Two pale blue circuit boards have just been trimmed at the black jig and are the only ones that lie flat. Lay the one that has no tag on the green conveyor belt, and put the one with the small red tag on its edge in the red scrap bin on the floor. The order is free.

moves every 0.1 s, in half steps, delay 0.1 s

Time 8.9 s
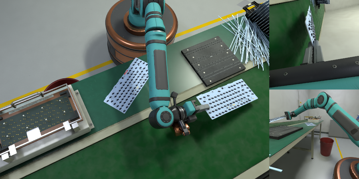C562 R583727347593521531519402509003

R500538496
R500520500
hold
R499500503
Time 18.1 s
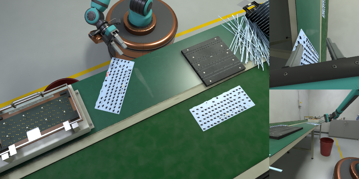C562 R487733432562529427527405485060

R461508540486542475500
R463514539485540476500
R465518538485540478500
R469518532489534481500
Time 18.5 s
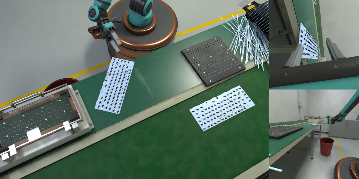C562 R480735438547515413511401489060

R477514526491528485500
R485508516
hold
hold
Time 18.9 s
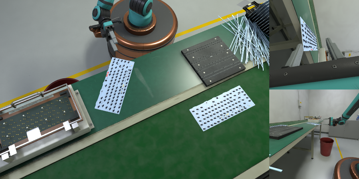C562 R477737441537509408504400492060

hold
R501498502
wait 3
R503498501
R504498500
hold
hold
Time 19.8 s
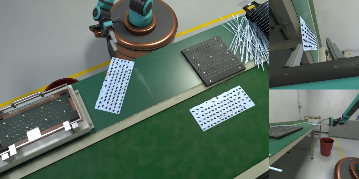C562 R478737441537509408503400492060

hold
R506506493
R509516482
R515528466
R519534456
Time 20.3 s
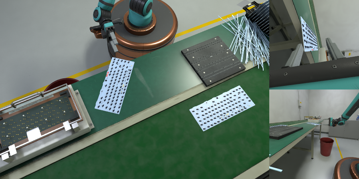C562 R479739438537509408504400492060

R525528449
R523516445
R526504446
R524500447
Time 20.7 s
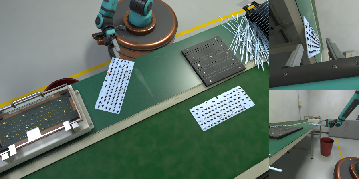C562 R482743430537509408504400492060

R519498456
R514498465
R509498481
hold
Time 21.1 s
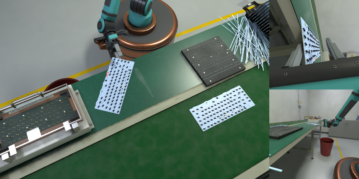C562 R485743423537509408503400492060

hold
hold
R503498501500500500460
R503498501500500500460
R503498501500500500460
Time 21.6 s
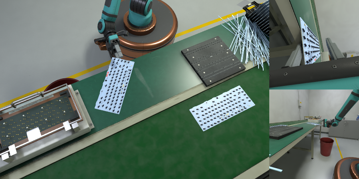C562 R485743423537509408503400492045

R501496502500500500465
hold
hold
hold
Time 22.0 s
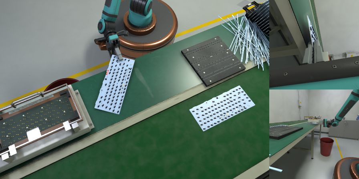C562 R485743423537508408503400492003

hold
R498482505
R494464511
R480438529498498501500
R464420545494496501500
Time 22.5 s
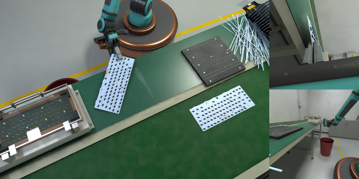C562 R484739424537509408503400491003

R439422568489492501500
R420432584487490501500
R406446597487490501500
R399456602487492501500
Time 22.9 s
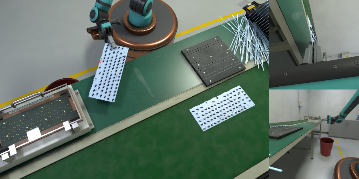C562 R473728436542505409504400496003

R397466605489496501500
R395474606491500500500
R391486603496506500500
R388498601500512500500
